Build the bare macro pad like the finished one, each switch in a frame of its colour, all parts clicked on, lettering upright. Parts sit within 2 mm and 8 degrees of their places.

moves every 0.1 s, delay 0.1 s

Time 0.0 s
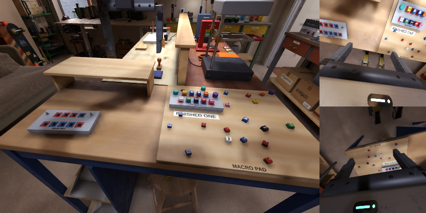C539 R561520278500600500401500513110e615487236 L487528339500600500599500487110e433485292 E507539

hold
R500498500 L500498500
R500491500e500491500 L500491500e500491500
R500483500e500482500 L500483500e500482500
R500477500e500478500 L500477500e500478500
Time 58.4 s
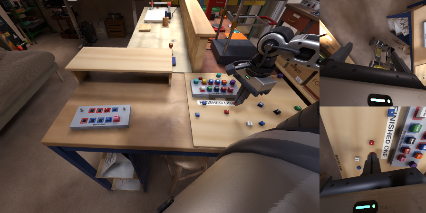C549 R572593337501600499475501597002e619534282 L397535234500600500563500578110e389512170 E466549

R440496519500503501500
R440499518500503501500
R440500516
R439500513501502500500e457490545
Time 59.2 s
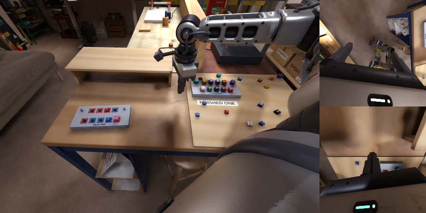C549 R520591350501600500483501599002e587527325 L397535234500600500563500578110e389512170 E466549

R437500498500502500500
R438500495500503500500
R439500492501503501500e442497511
R439501490501502501500
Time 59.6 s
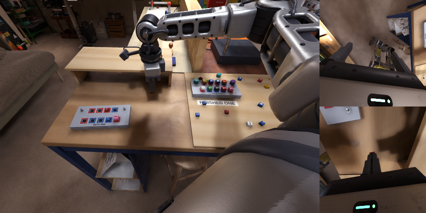C549 R493591349501600499487501599002e562526335 L397535234500600500563500578110e389512170 E466549

R439500488500502501500
R439502485500503501500
R439502484501503501500
R441504483500502500500
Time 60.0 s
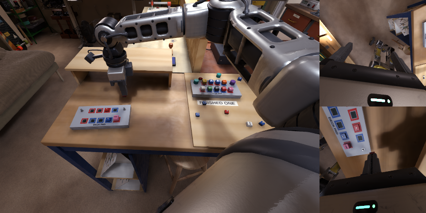C549 R466592344501600499491501600002e537526336 L397535234500600500563500578110e389512170 E466549

R446506483500502500500
R453508485501502501500
R465509489501502501500
R478509493
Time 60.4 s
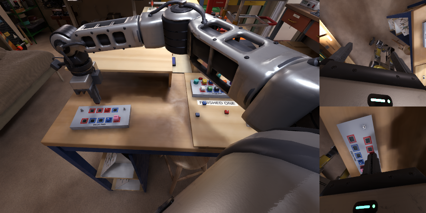C549 R443594337501600499495501600002e513530329 L397535234500600500563500578110e389512170 E466549

R490506497
R497502499500500500500
hold
R500500500
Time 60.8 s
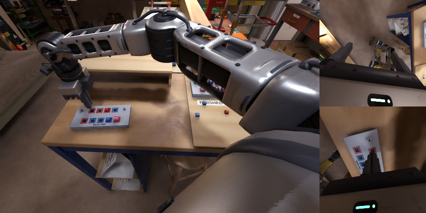C549 R437597335500600500496500600002e507532325 L397535234500600500563500578110e389512170 E466549

R500501500
R501506501
R501511501
R501511501500500501500
R500509500
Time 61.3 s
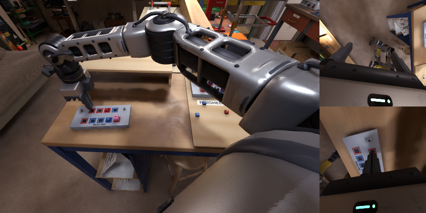C549 R437599336500600499496501600002e507533325 L397535234500600500563500578110e389513170 E466549

R500508500
R500507500
R500509500
R500512500
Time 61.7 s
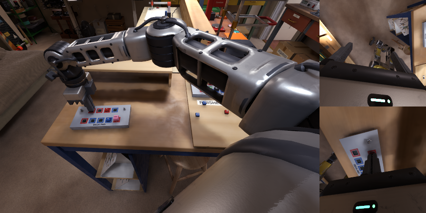C549 R437603336500600499496501600002e507535325 L397535234500600500563500578110e389513170 E466549

R500514500
R500517500500500499500
R501517500
hold
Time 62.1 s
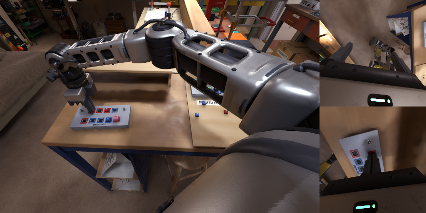C548 R436604336499600500496500600002e506536326 L397535234500600500563500578110e388513170 E466549

R500510500
R500505500
R500501500
R500499500
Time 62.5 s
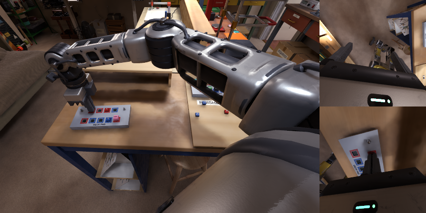C549 R437603336500600500496500600002e507535325 L397535234500600500563500578110e389513170 E466549

hold
hold
R500499500500500500511
hold
hold
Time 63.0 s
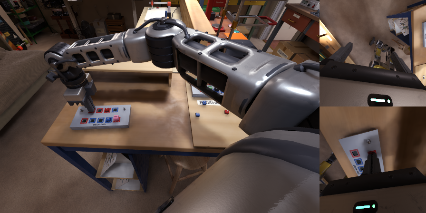C549 R437603335500600500496500600007e507535325 L397535234500600500563500578110e389512170 E466549

hold
R500494500
R500484500
R506478503500500500516
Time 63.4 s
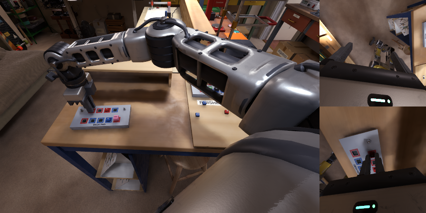C549 R437602335500600500496500600013e507534325 L397535234500600500563500578110e389512170 E466549

R518479508
R534485513
R548492516e549488521
R557497517
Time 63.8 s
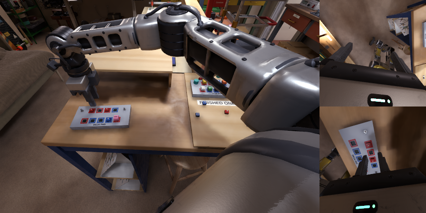C549 R445594338500600500496500600029e516529330 L397535234500600500563500578110e389513170 E466549

R559499516
R560500514500499500500
R560500513500498500500
R560501513500495499500
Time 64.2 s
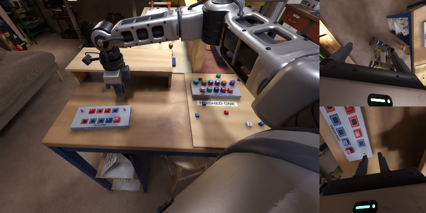C549 R470594345499600500495500600029e541527337 L397536234500600500563500578110e389513170 E466549

R560501513500492499500
R560500513499491499500
R560500513499490500500
R560500513500490500500
